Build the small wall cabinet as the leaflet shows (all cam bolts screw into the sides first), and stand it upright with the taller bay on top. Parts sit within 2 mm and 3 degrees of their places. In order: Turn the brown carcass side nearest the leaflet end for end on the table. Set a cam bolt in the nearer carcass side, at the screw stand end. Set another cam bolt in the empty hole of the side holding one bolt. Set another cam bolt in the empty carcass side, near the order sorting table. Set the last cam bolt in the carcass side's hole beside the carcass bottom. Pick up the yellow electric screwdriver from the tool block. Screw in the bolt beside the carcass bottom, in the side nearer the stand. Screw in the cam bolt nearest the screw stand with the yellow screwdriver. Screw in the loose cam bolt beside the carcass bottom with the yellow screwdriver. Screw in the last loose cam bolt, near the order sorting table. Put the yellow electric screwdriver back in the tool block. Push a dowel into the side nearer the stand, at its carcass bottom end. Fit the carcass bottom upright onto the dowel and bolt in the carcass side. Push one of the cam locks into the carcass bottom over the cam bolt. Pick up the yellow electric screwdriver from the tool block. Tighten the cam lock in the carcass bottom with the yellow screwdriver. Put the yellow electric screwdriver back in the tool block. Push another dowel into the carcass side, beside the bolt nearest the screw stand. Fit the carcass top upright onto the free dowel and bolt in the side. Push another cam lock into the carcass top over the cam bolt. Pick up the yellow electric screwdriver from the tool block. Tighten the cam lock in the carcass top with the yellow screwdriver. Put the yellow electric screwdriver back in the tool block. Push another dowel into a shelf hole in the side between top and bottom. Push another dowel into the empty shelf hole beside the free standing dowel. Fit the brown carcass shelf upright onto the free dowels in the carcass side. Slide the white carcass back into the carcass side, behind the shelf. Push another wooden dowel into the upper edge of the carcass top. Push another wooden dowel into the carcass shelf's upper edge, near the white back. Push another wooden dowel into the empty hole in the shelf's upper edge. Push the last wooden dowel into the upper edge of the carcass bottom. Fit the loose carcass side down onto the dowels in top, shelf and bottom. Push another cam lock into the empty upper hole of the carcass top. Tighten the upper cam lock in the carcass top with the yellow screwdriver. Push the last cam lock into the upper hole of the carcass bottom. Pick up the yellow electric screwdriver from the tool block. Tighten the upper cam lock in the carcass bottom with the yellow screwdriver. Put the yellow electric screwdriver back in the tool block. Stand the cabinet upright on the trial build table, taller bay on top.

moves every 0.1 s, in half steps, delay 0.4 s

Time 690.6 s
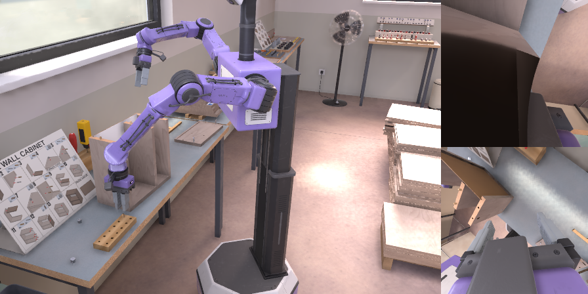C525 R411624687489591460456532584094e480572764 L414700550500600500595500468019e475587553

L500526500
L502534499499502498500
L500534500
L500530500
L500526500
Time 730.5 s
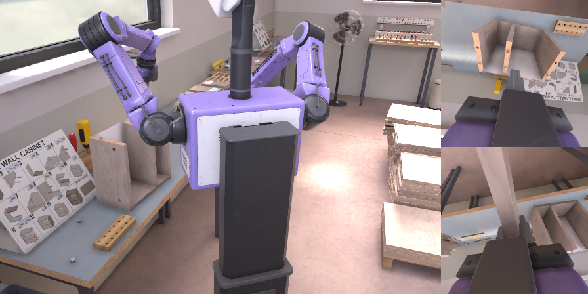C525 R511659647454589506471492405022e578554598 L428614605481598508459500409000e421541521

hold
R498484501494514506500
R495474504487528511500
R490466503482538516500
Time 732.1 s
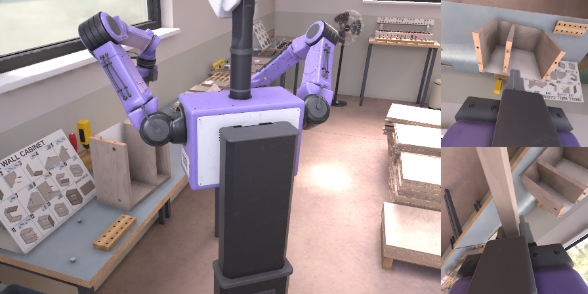C525 R502647644431571514436449442023e591555596 L428614605481598508459500409000e421541521

R460476458480522538500
R456476453480520538500
R455476449483518539500
R452474446483518539500
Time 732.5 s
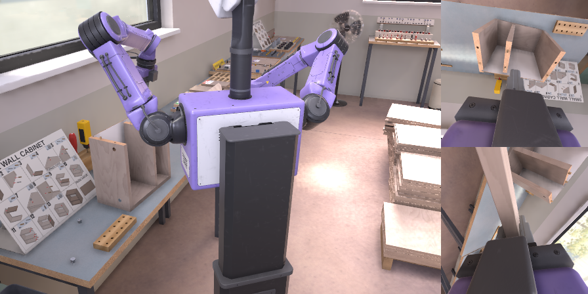C525 R496643639422560518439433457023e599561598 L428614605481598508459500409000e421541521

R450476442484518541500e526648521
R445476438482518541500e498640521
R440476431484516543500
R433476420484514543500e461640516
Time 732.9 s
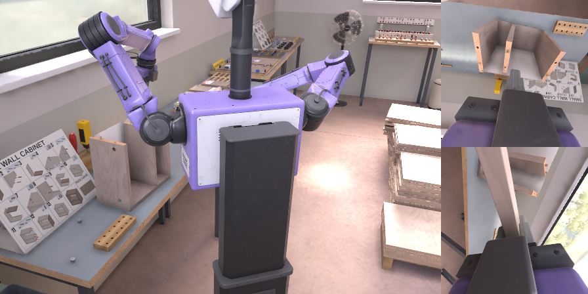C525 R488639631413544523451417473023e611580604 L428614605481598508459500409000e421541521

R428474412485512545500e441644512
R423474403487510544500e419640509
R419476397488510542500e398630503
R418476394491508532500e380608500
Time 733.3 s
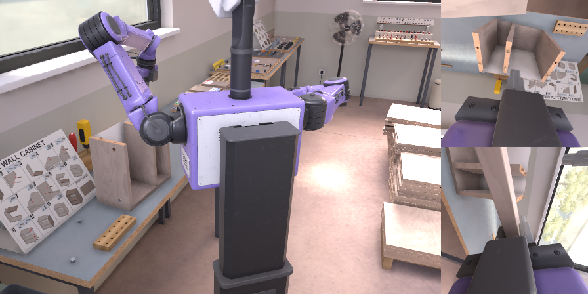C525 R478636621408526530470406488023e612604608 L428614605481598508459500409000e421541521

R419480396495508523500
R429484407498506513500
R445488425
R468492453499500504500
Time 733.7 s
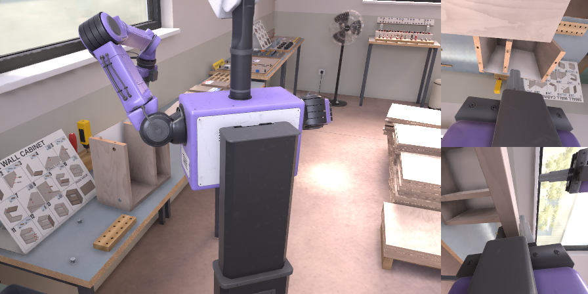C525 R464633604408505538494400499023e594632610 L428614605481598508459500409000e421541521

R486494477
hold
hold
hold
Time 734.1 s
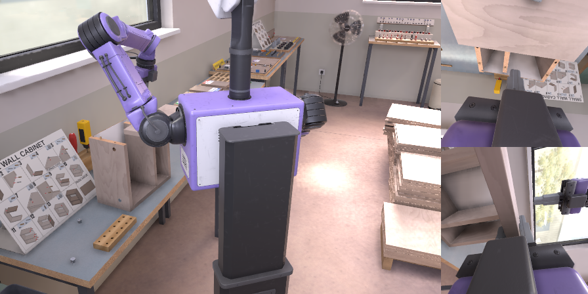C525 R454631591409501541499400500023e578640609 L428614605481598508459500409000e421541521

hold
hold
R501494497
hold
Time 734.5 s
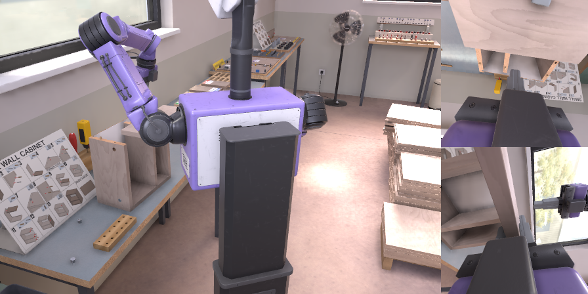C525 R453631589409501541500400501023e575641608 L428614605481598508459500409000e421541521

R501494497503500503500
hold
hold
hold
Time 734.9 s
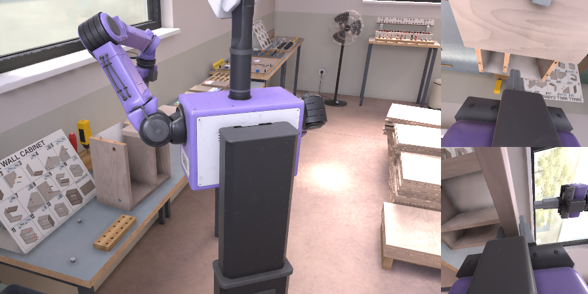C525 R453631589409501541500400501023e575641608 L428614605481598508459500409000e421541521

R476496512501502502500
R449498524501504502500
R425498536
R416500539501504502500
R412498540501504502500
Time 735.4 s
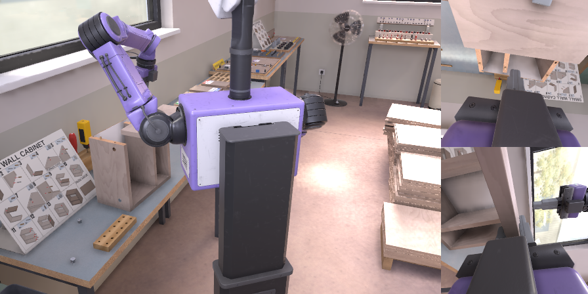C525 R453630589409500541500400500023e575641608 L428614605481598508459500409000e421541521

R414498540
R416498539501504502500
R418498540
R427498536501504502500
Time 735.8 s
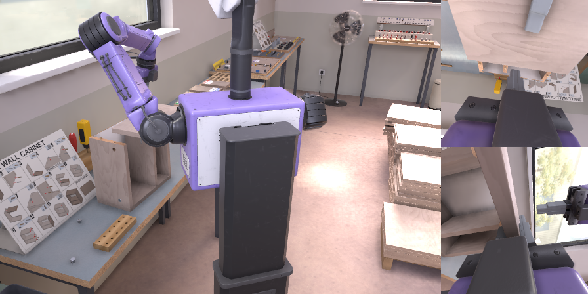C525 R442631594409500542500400500023e566641608 L428614605481598508459500409000e421541521

R442498529e452498482
R466498517e470504484
Re486506490
R500494500
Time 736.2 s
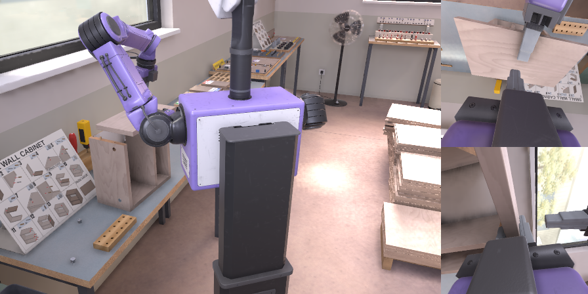C525 R424631602411500545500400500023e551639605 L428614605481598508459500409000e421541521

hold
hold
hold
R500508500
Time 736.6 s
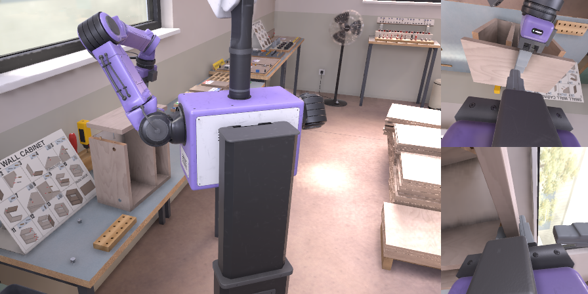C525 R418632605411500545500400501023e548639603 L428614605481598508459500409000e421541521

R502518499503500501500
R502522499
R504516499
R502508499e501514491
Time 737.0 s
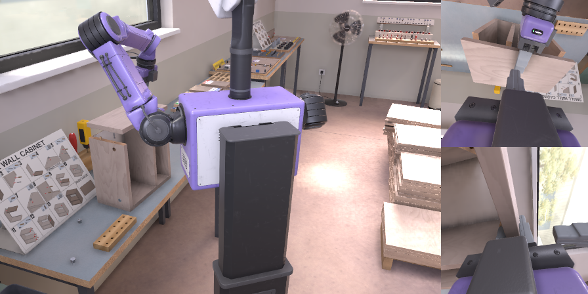C525 R418631605411500545500400501023e548639603 L428614605481598508459500409000e421541521

R501508497e500520487
R501508497e501526483
R502508499e501526483
R502508499e502520487
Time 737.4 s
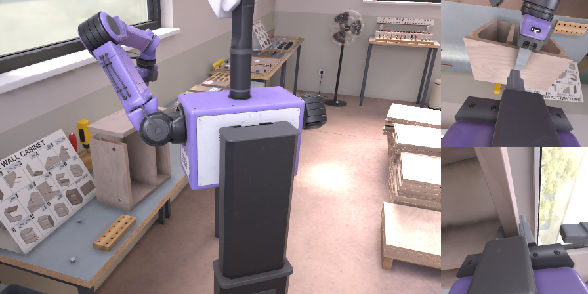C525 R418635605411500545500400500023e548641602 L428614605481598508459500409000e421541521

R502508499e501512491
Re501506496
hold
hold
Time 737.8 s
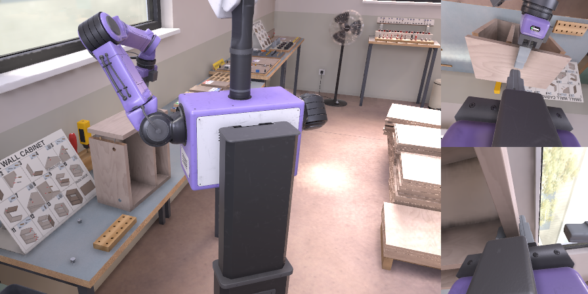C525 R418637605411500545500400500023e549645600 L428614605481598508459500409000e421541521

hold
hold
hold
hold
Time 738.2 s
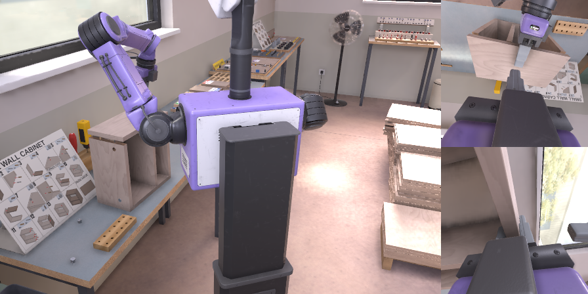C525 R418638605411500545500400500023e549646599 L428614605481598508459500409000e421541521

hold
R503496501
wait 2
R502500499 L480516510e474516510
R502504499 L457534522e460528521
R502508499 L434550531
R502508499500500500500 L425556536
R502504499 L425556536
L429556535
L440550529
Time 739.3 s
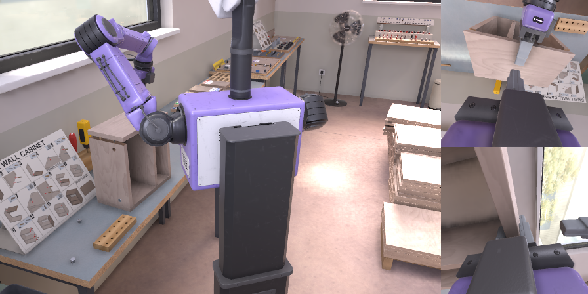C525 R418639605411500545500400500023e549646599 L424618607482598508459500409000e418543522

L451546524
L471540513
L487536506
L498524501
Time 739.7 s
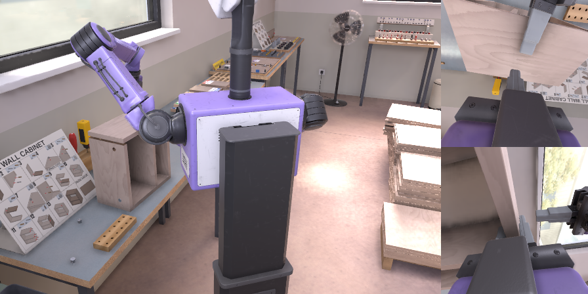C525 R418640605411500545501400500023e549647599 L411628614482598508459500409000e413549528

hold
hold
hold
hold
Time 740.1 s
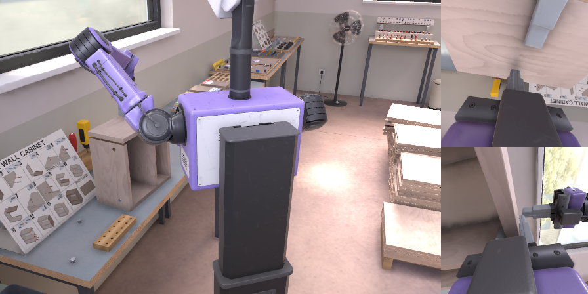C525 R418640605411500545501400500023e549647599 L405635616482598508459500409000e410552532

R502504499 L502506499
R502508499 L502512499
R503512501 L502516499
R503516501 L500516500
R503518501 L500516500
R503522501 L500518500
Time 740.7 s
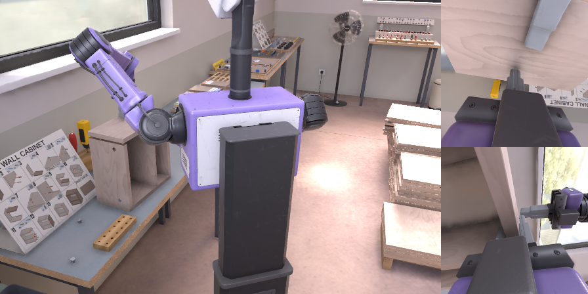C525 R418640605411499545501400500022e549647599 L405636616481598508459500409000e409553533

R503524501 L500522500
R503526501499500498500 L500524500
L500528500
L500530500
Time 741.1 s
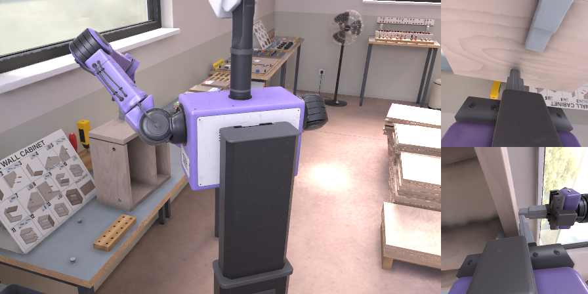C525 R418641605411499545501400500022e549647598 L406638616481598509459500409000e409554533

R503522501 L500530500
hold
hold
R503526501e507518487 L500534500
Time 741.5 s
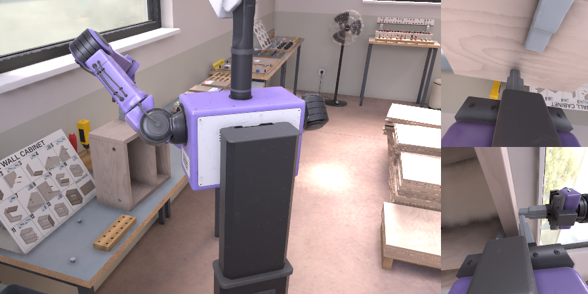C525 R418642605411500545500400500023e549648598 L406639616481598510459501409000e409554534

R503530501e507526481 L500536500
R503534501e507530477 L500540500
R503536501e509532476 L500542500
Re508528479
hold
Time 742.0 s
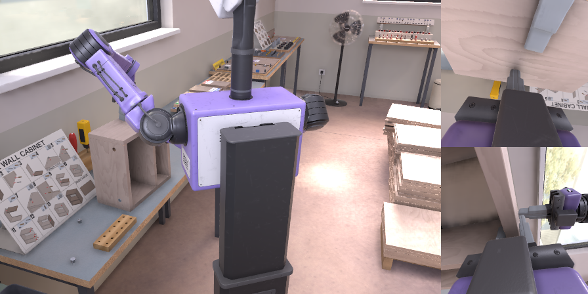C525 R418642605411500545500400500023e549649597 L406639616481598510459501409000e409554534

hold
hold
R503538501 L500544500
hold
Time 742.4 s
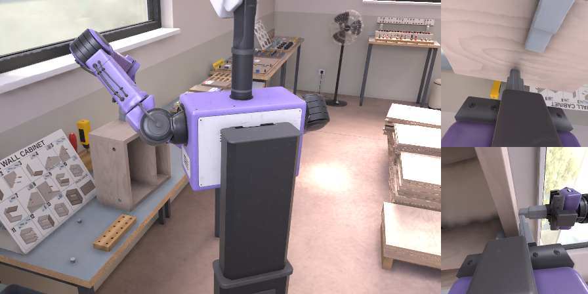C525 R418642605411500545500400500023e549650596 L406639616480597510459501409000e409554534

R503540501
R503542501
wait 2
R503520501 L500522500497500499500
R502504499 L502502499500502500500
R502500499 L502490499
R504500499499502498520 L502478499
L502460499
R504500499 L504452499
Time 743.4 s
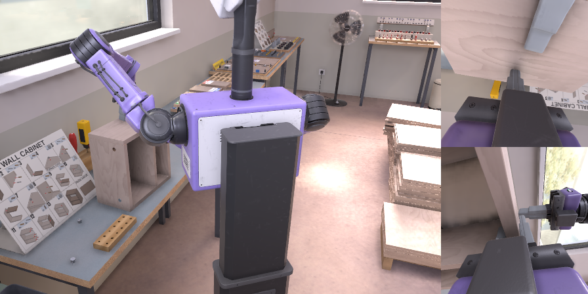C525 R418642605411500545500400500023e549651595 L406639616480597510459501409000e409554534

L502464499
hold
hold
hold
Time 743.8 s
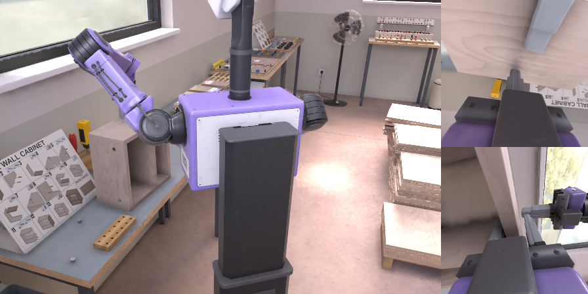C525 R419642605411501546499400500043e550651596 L406636616480597511458501409000e409553532

hold
L502500499
hold
hold
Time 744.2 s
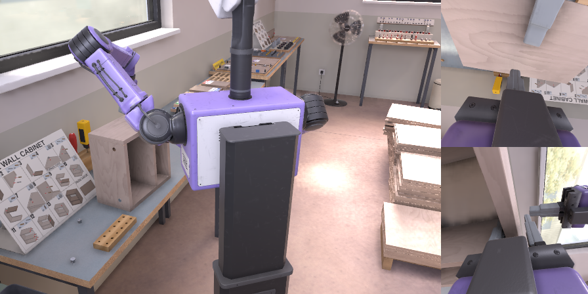C525 R419642605411501546499400500043e550651596 L406631616480597511458501409000e410551530

hold
hold
R500502500
R498504501 L500502500
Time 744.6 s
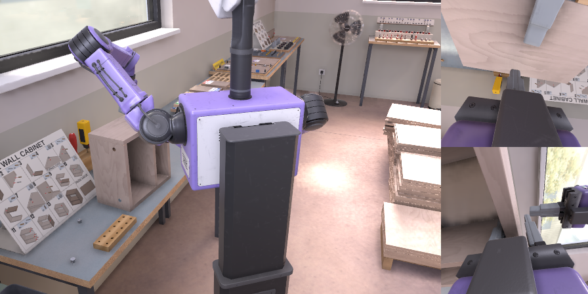C525 R419642605411501546499400500043e550651596 L406631616480597511458501409000e410551530

hold
hold
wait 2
R531500486 L507492475505484494524
R558500471 L511482448507470487500e491490444
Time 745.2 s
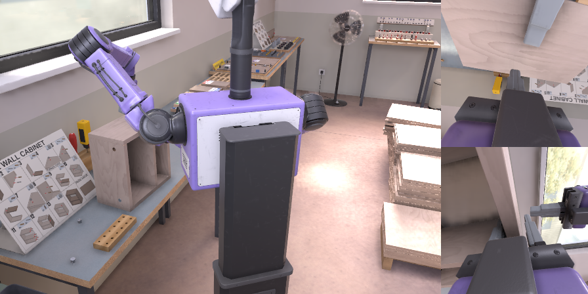C525 R418642605411501546499400500043e549651596 L406631616480597511458501409000e410551530

R574494462 L515476428509458482500
R568486464 L515478422509458482500
R561482468 L514484424509458482500e451538411
R553470481501500497500 L511490427509456481500e404604409
R544448494501498496500 L505492429510454480500e381664414
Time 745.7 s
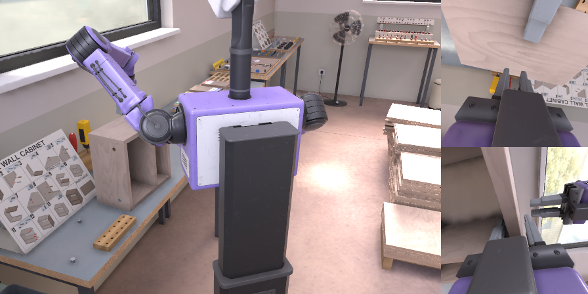C525 R422643604411501546499400500043e553652596 L406630613482598511465504406024e409551526

R537428505501498496500 L498490427510452480500e392692425
R538412521502498493500 L494490420512446477500e422710432
R547396542503496489500 L491488411513438475500
R560388563502496485500 L483492405514432470500e484724444
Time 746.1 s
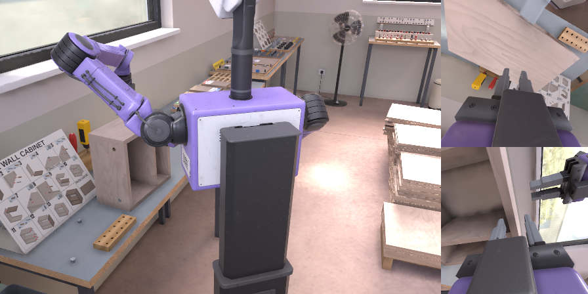C525 R435638598411501546498400500043e563652599 L410626598491599514495513401024e395564507

R570394576501494483500 L470496405515428468500e515696441
R583410585498494482500 L454508408515426468500e538654427
R593426590498494482500 L441516412513424469500e551614417
R607442588497494484500 L430530417514424470500e565598412
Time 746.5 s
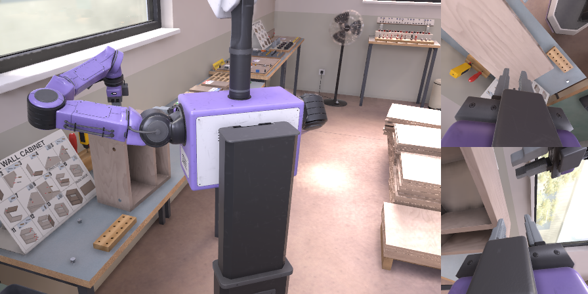C525 R442623602410506544493400499043e568640609 L408624584499598521529520406024e385602496

R616456587496494487500 L420548425514426470500
R623470583493496490500 L416576434512432471500
R628480579491498492500 L416602445511438474500
R632490574492498494500 L425626455510448478500
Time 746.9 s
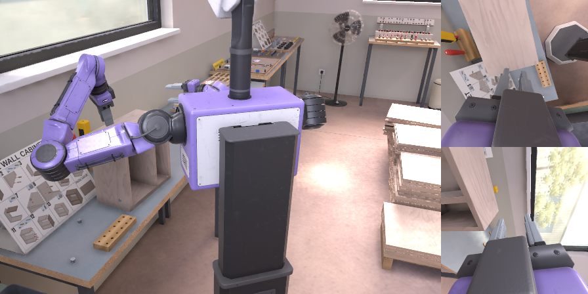C525 R457608618410516541482402499043e586624615 L401626568507594533569519430024e393627482

R639498567493500498500 L437638465507458483500e596568457
R643502560494500502500 L451646471505468488500e587536450
R646506550494502506500 L461650477504474492500e572506442
R639512540494502508500 L471644482503480495500e555488443
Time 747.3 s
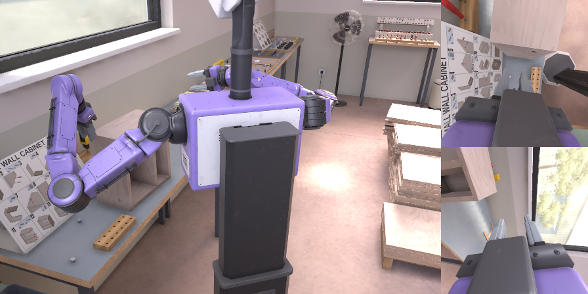C525 R475602630410522539477403501043e604617610 L388636559508590542591511460024e404640474

R627516529497504509500 L477634486503484495500e535476451
R614518521499504511500 L482622489503488495500e520472462
R601522514502504512500 L485608492e511476474
R591526509502504512500 L489592493e503480482
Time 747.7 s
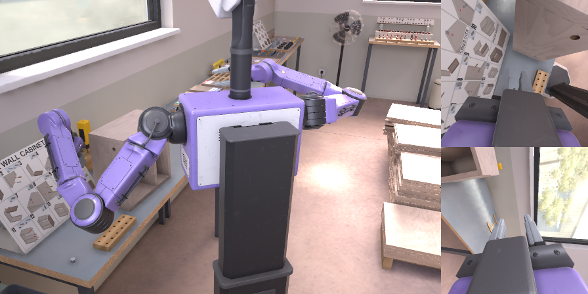C525 R503602642410523538478403505043e631610591 L378664553506587548598503483024e422648464

R586526506502504512500e532474421 L494582494500496500500e498482488
R581526504502506512500e523492428 L496570495e495486491
R573522500504506513500e519514435 L497556497e494488495
R568526497506504513500e516532438 L497542499e493492498
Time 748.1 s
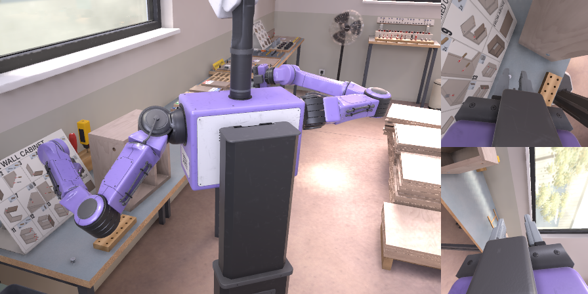C525 R523605646410517540484401505043e641603573 L375684552505587550599500489024e424644459

R559524494506504513500e510546446 L499534498e493492498
R553530494506502511500e507554450 L500530500e495494497
R544538492505502509500e503556455
R532542494504502507500e498550467
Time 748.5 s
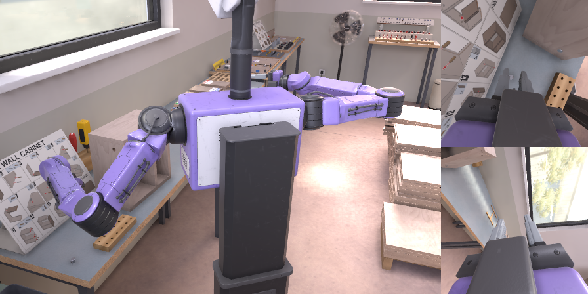C525 R537609647410510544491400504043e645603561 L375696551505586550600500491024e423642458

R518530496
hold
hold
R500502500
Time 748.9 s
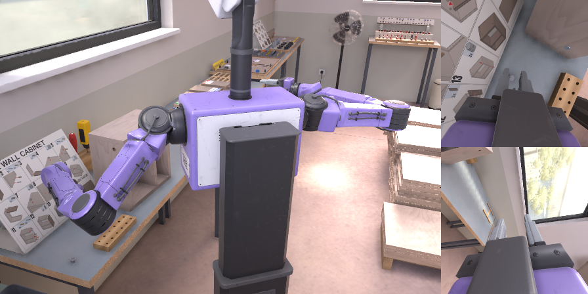C525 R546615645411502545498400501043e646613553 L375700551505587550600500491024e422641457

hold
hold
hold
hold
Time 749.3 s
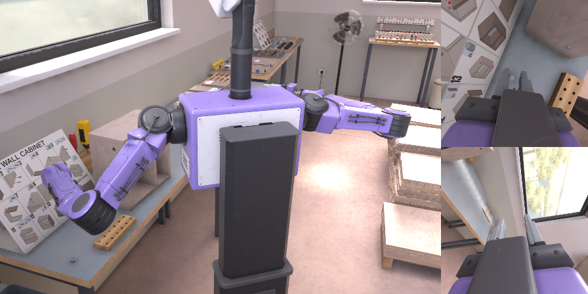C525 R548617645411501546499400500043e646615552 L375700551504587550600500491024e422641458

hold
L498516501500494500500e497498499
L498534501500490500500e493492498
L497546499500488500500e489488499
L497544499500490500500e485486500
L497540499e484488503
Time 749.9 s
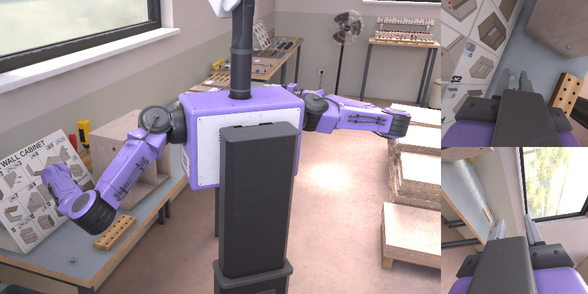C525 R548618645411501546499400500043e646615552 L375701551504587550600500491024e422641458

L500534500e487492504
L500522500
hold
hold
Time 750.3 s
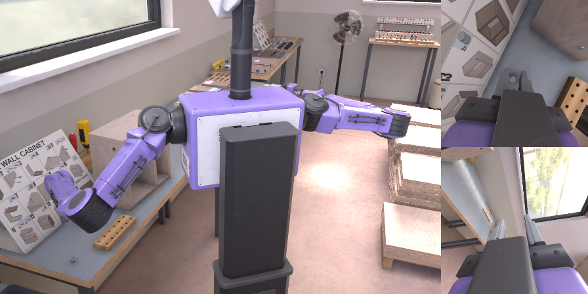C525 R548618645411501546499400500043e646615552 L374709551501587550600500497024e420639457

L500500500500500500476
hold
hold
hold
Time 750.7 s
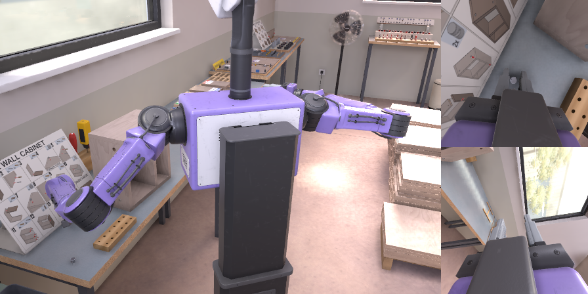C525 R548618645411501546499400500043e646615552 L374711551501587550600500498024e419638458

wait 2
L502464499502502499500e490470488
L505430503507506502500e486444477
L516406510524520509500e501436464
L529408518543534518500e521448460
L536416522558546524500e538468461
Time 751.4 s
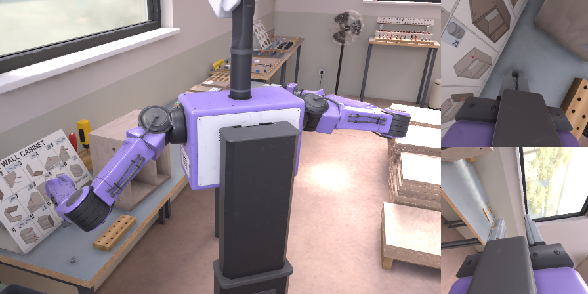C525 R548618645411501546499400500043e646615552 L374711551501587550600500498012e419639458

L536422522565548526500e541488470
L536426520565550526500e538506482
L538426520565550526500e531516490
L540424519565550528500e518518498
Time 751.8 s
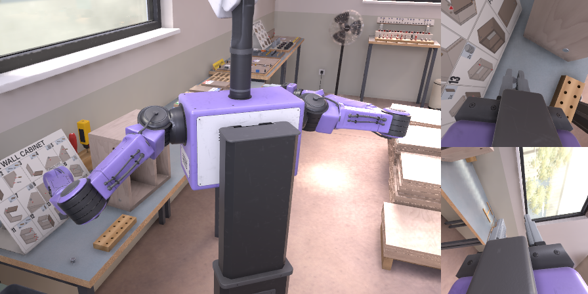C525 R548618645411501546499400500043e646615552 L377696553503578563599508485012e421628451

L541424516565550528500e503512503
R500500500 L544424513565550528500e487506511
L543426511565550526500e469498516
L543428511565550526500e463504522
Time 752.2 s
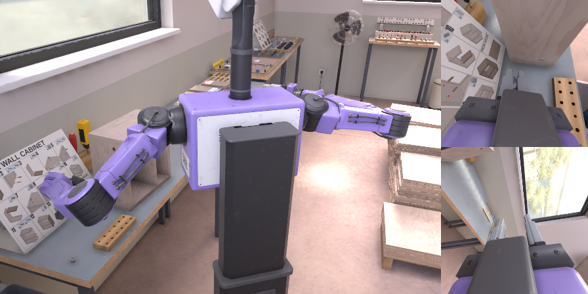C525 R548617645411501546499400500043e646615552 L383685556514555582590529466012e425628449

L543428510565550526500e463516528
L544428507565550526500e465526534
L545430505563550526500
L542434501560548525500
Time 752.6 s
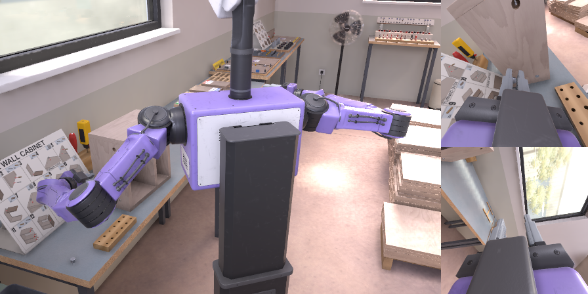C525 R548617645411501546499400500043e646615552 L391672559534525591570557458012e424629450

L540438500557544522500
L532450501548538518500
L525462500536528514500
L515478500522516510500
